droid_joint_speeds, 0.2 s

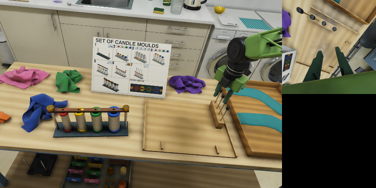R joints 13 31 97 0 51 66, 830 -171 202, 0 0 -100, -98 -20 0, 38. Torso joints 570. Base. Camera 473 441 760, 63 -37 -68, -45 -89 8

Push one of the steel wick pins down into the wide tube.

[0.24, 0.00, 0.08, 0.01, -0.06, -0.85, 0.64, -0.001, 0.000, 0.000, 0.00]
